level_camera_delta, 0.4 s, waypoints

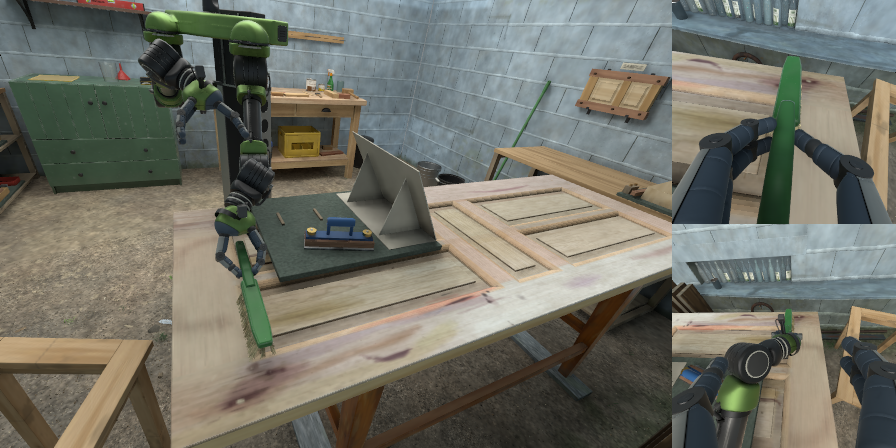R -265 213 728, 42 57 -70, -86 0 -51, 124, tips 0 -71 146, 12 70 147, -12 70 146. L -155 455 540, 35 65 -67, -89 -1 -46, 16, tips 0 16 144, 12 -16 147, -12 -16 145. Base. Camera 1373, 5 51 86, 100 -10 0

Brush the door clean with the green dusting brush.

R500500500500500500501t500500500i500501500m500500500 L501500498499500499485t500473486i500520491m500525488 B500500500
